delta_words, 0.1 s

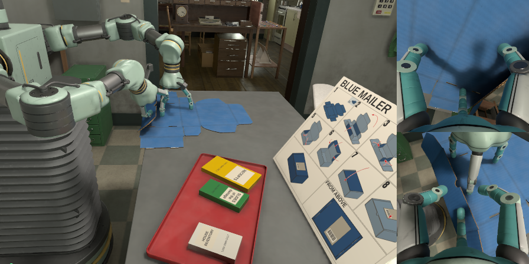R -149 403 962, 20 69 70, 74 37 -57, 59, tips 0 -41 147, 36 20 146, -29 11 144. L -90 453 1063, 0 100 0, -42 0 -91, 139, tips 0 77 146, 67 -39 146, -67 -39 146. Base. Camera 1308, 2 47 88, 100 -4 0

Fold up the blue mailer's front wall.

R left 20 up 12 near 1 tipright 1 open 7t500500500i500500500m497516503 L left 3 down 17 cw 1 close 15t500501500i500503501m505505502 B500500500
